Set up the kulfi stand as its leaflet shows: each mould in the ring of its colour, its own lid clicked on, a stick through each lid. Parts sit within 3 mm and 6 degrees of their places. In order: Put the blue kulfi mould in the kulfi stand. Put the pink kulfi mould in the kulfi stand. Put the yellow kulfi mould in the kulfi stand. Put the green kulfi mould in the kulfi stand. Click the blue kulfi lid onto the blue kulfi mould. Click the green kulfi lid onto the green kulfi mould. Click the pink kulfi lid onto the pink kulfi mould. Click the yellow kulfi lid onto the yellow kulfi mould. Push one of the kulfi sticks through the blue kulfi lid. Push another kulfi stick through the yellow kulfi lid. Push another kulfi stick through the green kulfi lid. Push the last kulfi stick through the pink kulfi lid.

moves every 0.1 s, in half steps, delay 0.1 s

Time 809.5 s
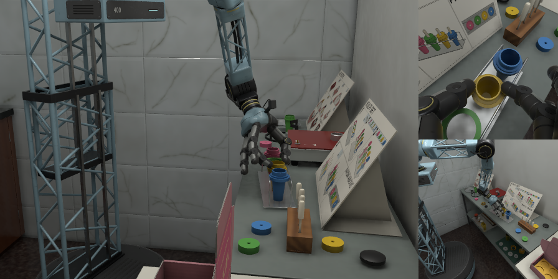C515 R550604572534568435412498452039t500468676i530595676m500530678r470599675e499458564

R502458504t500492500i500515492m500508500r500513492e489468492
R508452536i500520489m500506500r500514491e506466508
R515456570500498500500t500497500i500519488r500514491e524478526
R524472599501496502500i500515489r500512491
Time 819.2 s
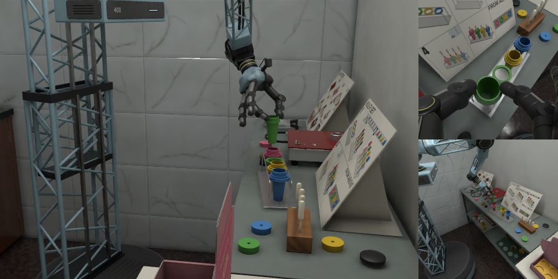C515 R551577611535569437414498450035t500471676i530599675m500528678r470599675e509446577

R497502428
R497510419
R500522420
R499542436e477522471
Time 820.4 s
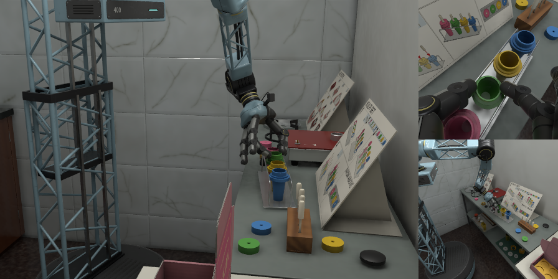C515 R551602589535569437413498450035t500471676i530599675m500528678r470599675e503461568

R500506500
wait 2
Rt500504499m500494499
R500500500500498500500t500501500m500500501
Rt500499500m500501500
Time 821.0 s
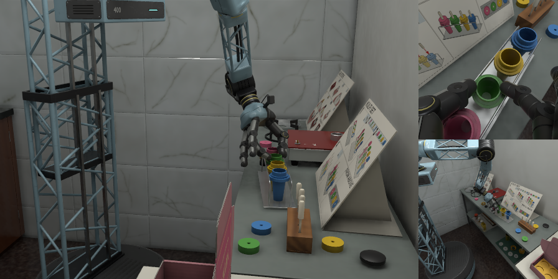C515 R551603590535569437413498450035t500470676i530599675m500528678r470599675e503463568

R500502500500498500500
Rt500499499m500500499
R500496500500498500500t500499500m500501500
R500478500t500494500i500502499m500505500r500502499
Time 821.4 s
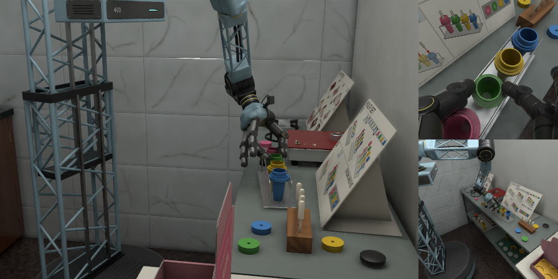C515 R551604590536569437414498449039t500469676i530599675m500530678r470599675e503463568

R497456495t500490500i500513492m500509500r500513492
R493438470501498502500t500489500i500515491m500510500r500515491
R483434441503496501500t500493500i500514490m500506500r500514490
R475452410504496503500i500511491r500511491
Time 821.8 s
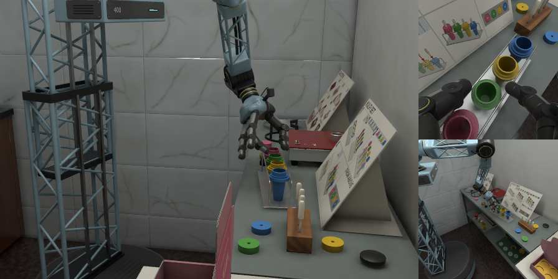C515 R551596588536570438415498448054t500461676i530610669m500538678r470610669e501455566

R469478393504496503500i500505496r500505496e425450440
R470498388504494503500i500506495r500506495e424462441
R469504387504494503500i500506495r500506495e427470448
R469506387505494502500i500505496r500505496
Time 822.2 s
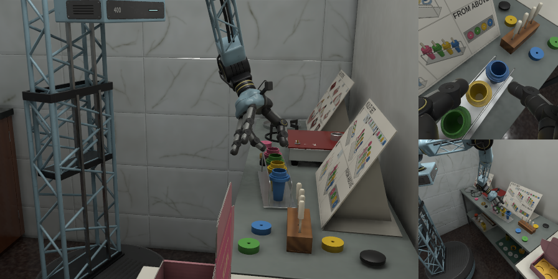C515 R545590568537572441417497445060t500458676i530617664m500540678r470617664e487443555

R468508385506492504500
R468508385506492504500i500505496r500505496
R468508385504492503500i500505496r500505496
R470510388504494503500
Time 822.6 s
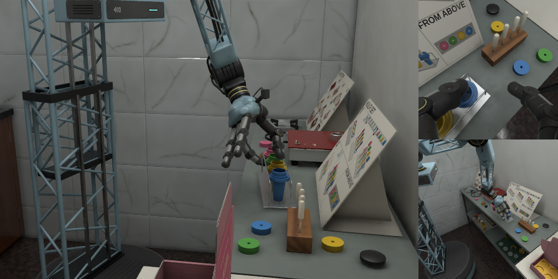C515 R539592544538575445420497441060t500458676i530621660m500540678r470621660e473438546

R469520391504494505500
R471538396505494502500i500502498r500502498
R474558408505494502500
R480574434504496503500
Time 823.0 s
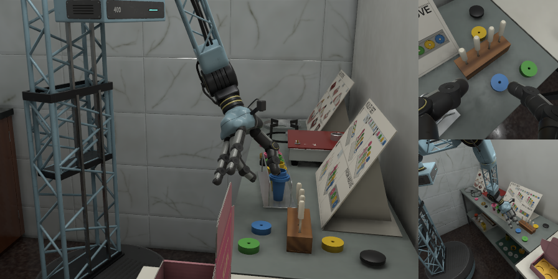C515 R533596521539577449422497437060t500458676i530623659m500540678r470623659e462438540

R488578459501496502500
R495566485501496502500
R497544495
R500520500
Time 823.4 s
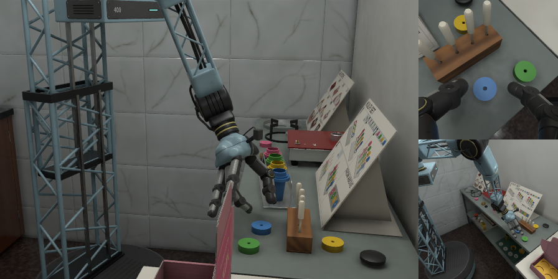C515 R530611511539579452424497435060t500458676i530623659m500540678r470623659e459451537

R501508502
hold
hold
R505514502
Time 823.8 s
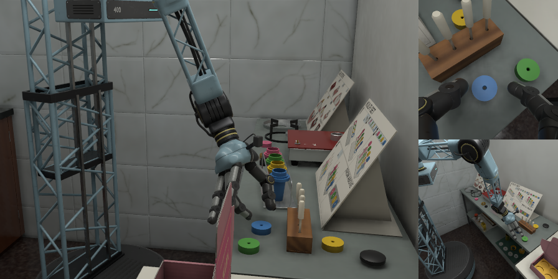C515 R530614511539579452425497434060t500458676i530623659m500540678r470623659e459453537

R510528502
R509538500
R505536497
R500530500
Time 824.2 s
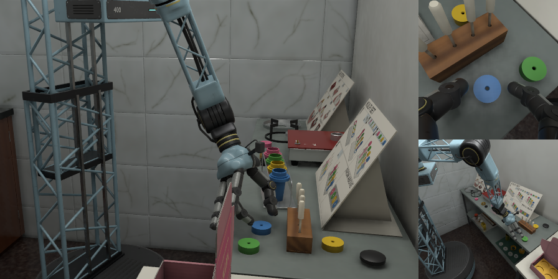C515 R532619511539579452425497434060t500458676i530623659m500540678r470623659e460458537

R498520501
R498510501
R500504500
hold
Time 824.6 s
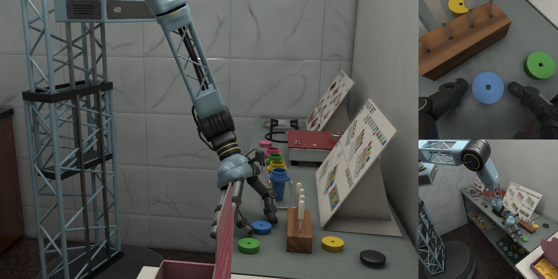C515 R532624511539579452425497434060t500458676i530623659m500540678r470623659e461463537

R500500500502500499500
hold
hold
Rt500502500i500502498m500498500r500502498
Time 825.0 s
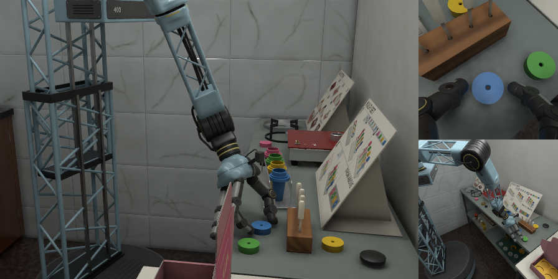C515 R532624511539579453424498435060t500458676i530623659m500540678r470623659e460463537

Rt500505500m500494500
hold
Rt500505500m500494500
Rt500505500m500494500
Rt500505500m500494500
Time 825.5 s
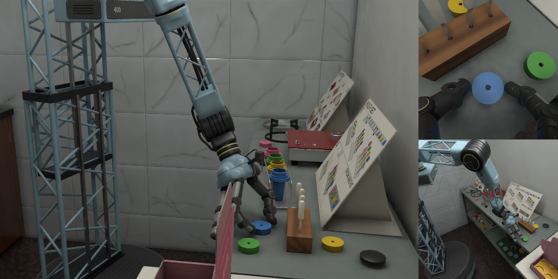C515 R532624511539579453424498434050t500462676i530622660m500535678r470622660e460463537

Rt500506500m500499500
Rt500503499i500502498m500495498r500502498
Rt500505498i500499501m500490497r500499501
Ri500494505m500488497r500494505
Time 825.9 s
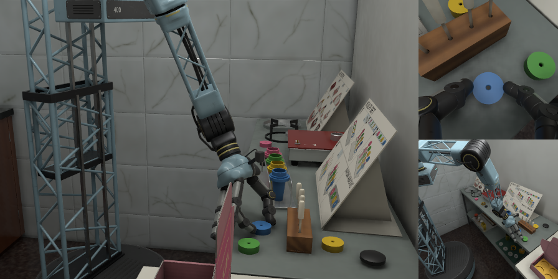C515 R532624511539579453425498434044t500465676i530621660m500533678r470621660e460463537

R501496502t500506499i500492507r500492507
R501480502t500506499i500491507m500490498r500491507
R503458505i500493505m500491498r500493505
R511436519i500495503r500495503
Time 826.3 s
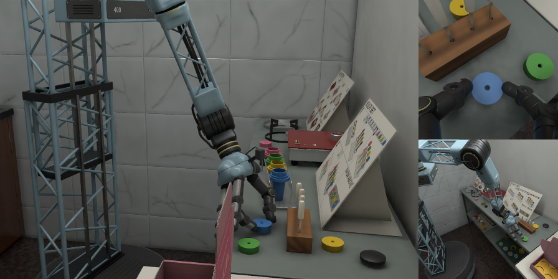C515 R532621511539579453425498434043t500465676i530613667m500531678r470612667e460462537

R525424539500502500500
R539426559i500496503r500496503
R547434571500504500500i500494504r500494504
R551442580i500495503r500495503e551452533
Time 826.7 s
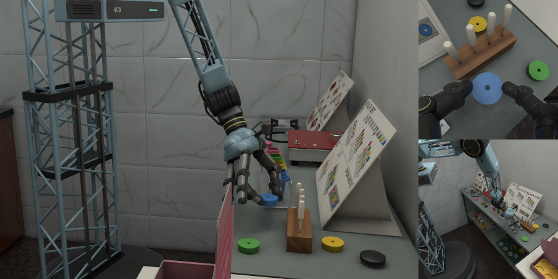C515 R538607520539579452424498435043t500465676i530608670m500531678r470608670e464448539

R552448582i500501499r500501499e552460535
R547456575499502503500e550462536
R542462566e547470535
R531474547500502500500e534480526
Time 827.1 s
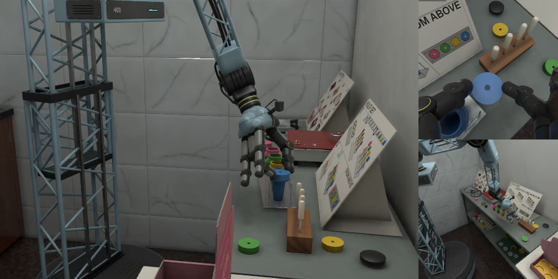C515 R547596536538579451423498437043t500465676i530603674m500531678r470602674e474439546

R521482530
R509492514
hold
R501500502
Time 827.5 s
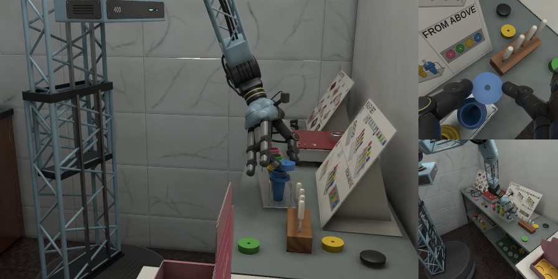C515 R551593542537579451422498437043t500465676i530603673m500531678r470603673e479436550

hold
R500500504
R499500521
R495502540
R491510557
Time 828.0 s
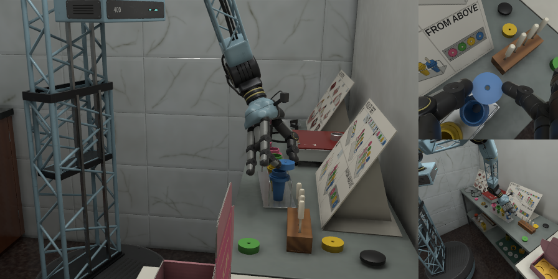C515 R551593544538579451422498437043t500465676i530603673m500531678r470603673e479436551

R492516557
R493522541
R498522519
R500520504
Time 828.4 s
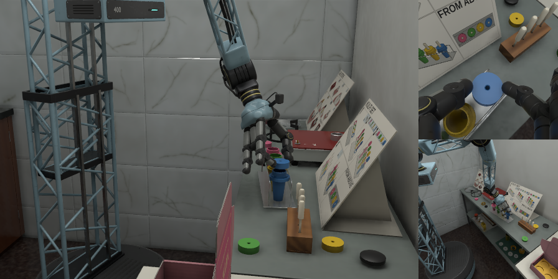C515 R549597554538579451422498437043t500465676i530603673m500531678r470603673e483439552

R500520500
R498518501
R498516501
hold
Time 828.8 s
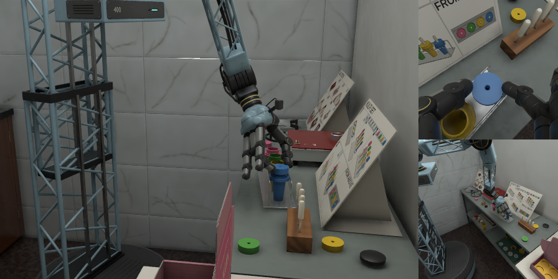C515 R549600554538579451422498437043t500465676i530603673m500531678r470603673e484443552

R500504500
hold
R500500500
Rt500509498i500506496m500488497r500506496
R500502500t500515496i500507495m500479494r500507495
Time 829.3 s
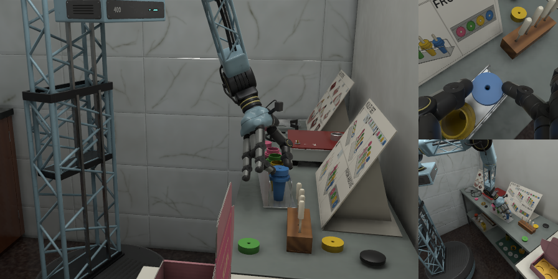C515 R549601554538579451422498437043t500465676i530603673m500531678r470603673e484444552

R500506500t500520494i500506496m500471490r500506496
R500510500t500520494i500505497r500505497
R500512500t500520494i500504497m500470489r500504497
R500516500i500503498r500503498
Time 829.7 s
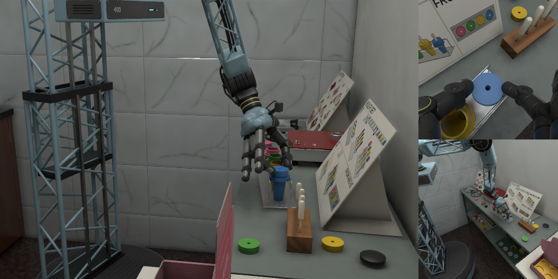C515 R549602554538578451422498437042t500466675i530606672m500531678r470605672e484445552

R498520501i500501499
hold
R498516501
R498508501
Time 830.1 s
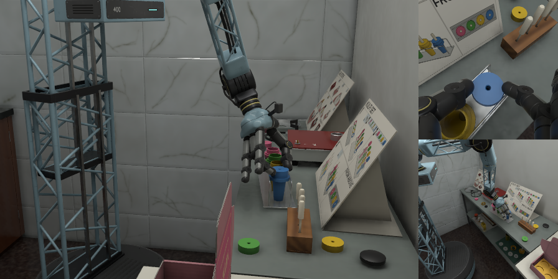C515 R549603554538578450422498437041t500466675i530604673m500531678r470606672e484446552

R498500501
R500498500
hold
hold
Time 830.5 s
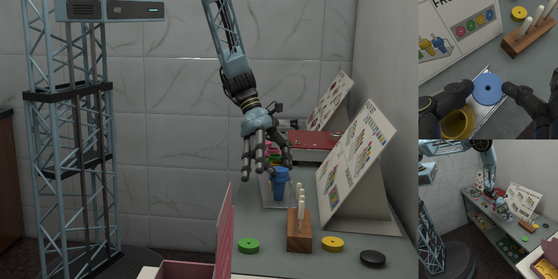C515 R549602554538578451422498437041t500466675i530603673m500531678r470606671e484445552

Rt500510498i500503498m500484496r500501499
R498500501500502500500t500499500i500501500m500499500r500501500
Rm500501500r500501500
R500502500
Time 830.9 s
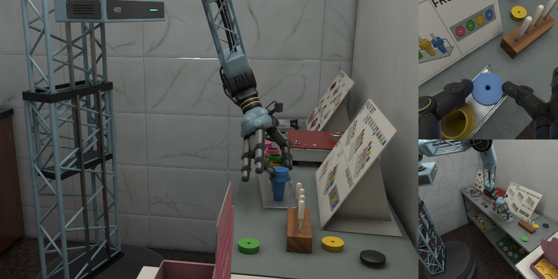C515 R549602554537579451422498438044t500465676i530603674m500532678r470605672e484445552

R500502500500502500500t500500499i500500501
R500496500t500499500m500501500r500501499
R500480500t500495500i500504498m500505500r500504498
R497460495t500491501i500510493m500509500r500507495
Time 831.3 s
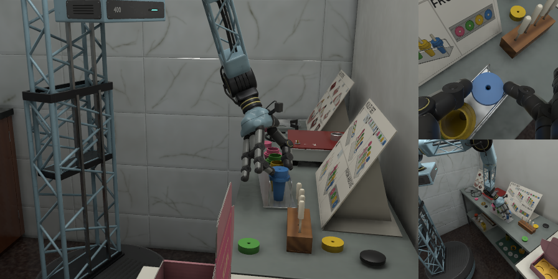C515 R549602554537579450421498438047t500464675i530603673m500534678r470605672e484445552

R490446474500502500500t500493500i500511492m500507500r500513490
R480446448t500497500i500516488m500503500r500510492
R470470421500504500500i500515489r500512491e450466475
R463500407500504500500r500508493e447494467
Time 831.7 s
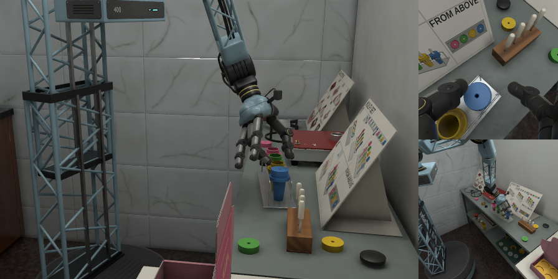C515 R546592547536578450421498439060t500457676i530614666m500540678r470617663e480435551

R460522402500504500500r500506495e448516465
R462530401500506500500i500504496
R460532402499506498500i500503497
R458532402497506499500
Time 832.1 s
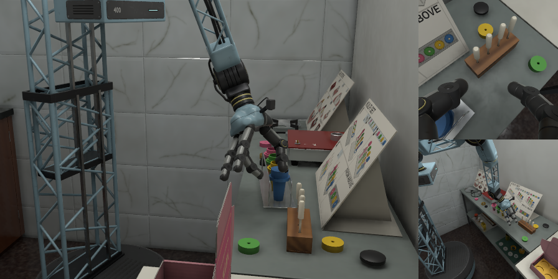C515 R539596527534578448418498443060t500457676i530623659m500540678r470624657e470437545

R459532404498506501500
R461532403500506500500
R461534403499504498500
R460538406499504498500
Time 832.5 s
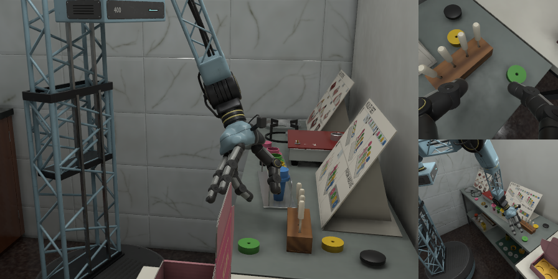C515 R531603507532578446416498446060t500457676i530624657m500540678r470624657e462442539

R464538415
R472540431500504500500
R481534456
R490528478
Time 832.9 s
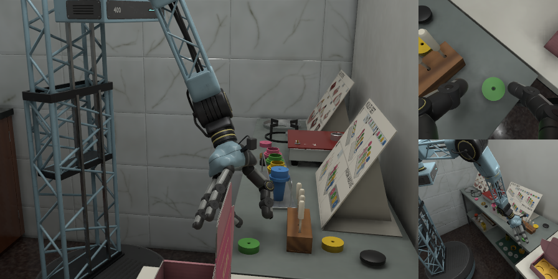C515 R524611490531578446415498448060t500457676i530624657m500540678r470624657e455451535

R497516493
R499506498
hold
hold
hold
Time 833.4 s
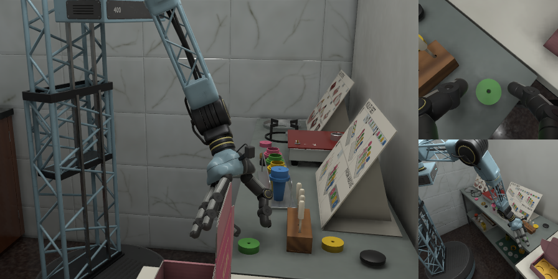C515 R523614489531578445415498448060t500457676i530624657m500540678r470624657e455455535

R497514499
R496530500
R494540501
R498538501
R498530501
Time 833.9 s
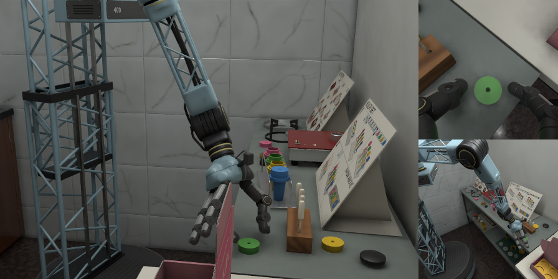C515 R523619488531578446415498448060t500457676i530624657m500540678r470624657e454460535

R498522501498502501500
hold
hold
R501500502
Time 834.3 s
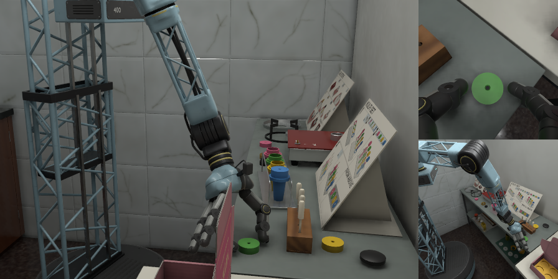C515 R522624488530578445414497449060t500457676i530624657m500540678r470624657e455464535

hold
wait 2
Rt500503500m500497500
Rt500505500m500495500
Rm500495500
